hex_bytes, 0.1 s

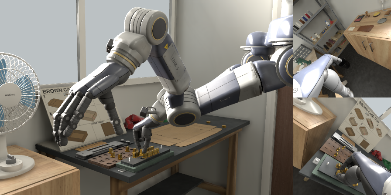R -15 343 1065, -1 100 1, -74 -1 67, 0, tips 15 35 124, 16 56 125, 7 44 63, -10 42 56, -21 40 51. L -106 143 541, 0 100 0, 85 0 52, 96, tips 15 12 123, 21 -106 124, 4 -106 125, -13 -107 122, -28 -104 102. Base. Camera 406, 0 13 99, 100 -1 0

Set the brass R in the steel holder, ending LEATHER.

8017FD823800800800FFF80080080080080080080180E8078008008007F78107F0800800800800800800000800800800800800800800800800800800800800800800800800800
